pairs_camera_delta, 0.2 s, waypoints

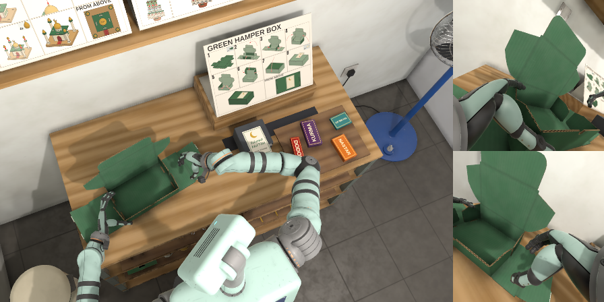R -143 68 1581, -36 57 74, -63 -74 26, 52, tips 13 7 104, 18 71 105, 3 72 105. L -367 199 1567, 78 -44 45, 57 80 -19, 81, tips 12 23 95, 18 -98 98, 10 -105 95. Base. Camera 1604, 6 -39 -92

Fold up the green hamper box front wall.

R: position x=+32 y=-31 z=+29 rotation rx=-4.4 ry=+1.2 rz=+0.8 grip=+1 thumb thumb_x=+0 thumb_y=+0 thumb_z=+0 index index_x=+0 index_y=+0 index_z=+0 middle middle_x=+0 middle_y=+0 middle_z=+0 | L: position x=+0 y=+1 z=+4 rotation rx=-0.9 ry=+1.0 rz=-0.4 thumb thumb_x=+1 thumb_y=+0 thumb_z=+0 index index_x=-1 index_y=-1 index_z=-1 middle middle_x=-8 middle_y=+4 middle_z=+2 | base forward=+0 left=+0 turn_left=+0.0
